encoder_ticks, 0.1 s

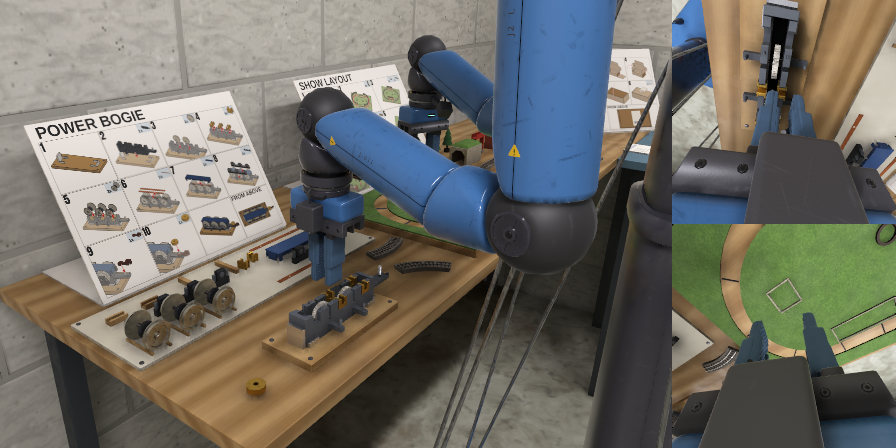R joints 39 -9 120 0 -112 1, 305 -400 117, 0 0 -100, -64 -77 0, 40. L joints -29 -13 118 0 -105 101, 320 85 84, 0 0 -100, 95 -30 0, 14. Torso joints 818. Base. Camera 33 772 460, 34 -86 -37, -93 -37 0
2496,1950,3416,2048,778,2054,40,1722,1905,3388,2048,852,3198,14,818,0,0,2048

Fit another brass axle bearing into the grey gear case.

2495,1951,3414,2048,778,2055,40,1726,1935,3360,2050,847,3135,14,818,0,0,2048
